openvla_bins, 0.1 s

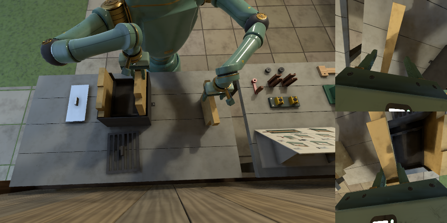R -125 -153 724, 1 43 90, -100 4 -1, 30. L 218 -65 799, 0 35 94, -99 10 -4, 75. Base. Camera 1645, 0 -35 -94

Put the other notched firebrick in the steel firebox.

128 128 133 128 128 128 46 128 128 128 128 128 128 174 128 128 128
